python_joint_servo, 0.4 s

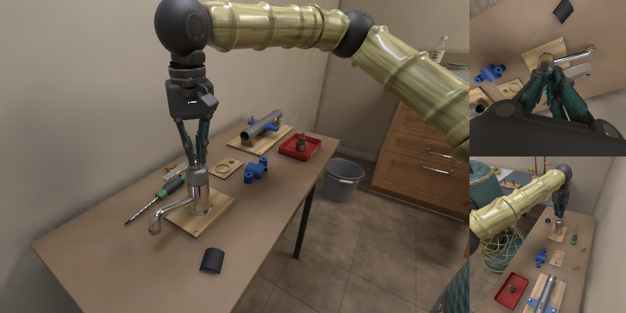R joints 116 30 84 105 -67 -91 -69, 657 5 959, 1 0 -100, 60 80 0, 9. Torso joints 416. Camera 351 297 1199, 49 -70 -52, -82 -58 0
arm.servo_j([2.029, 0.515, 1.462, 1.830, -1.163, -1.590, -1.197])
arm.gripper.move(0.009)
torso.move(0.416)

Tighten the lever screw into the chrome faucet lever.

arm.servo_j([2.116, 0.489, 1.348, 1.809, -1.110, -1.515, -0.376])
arm.gripper.move(0.000)
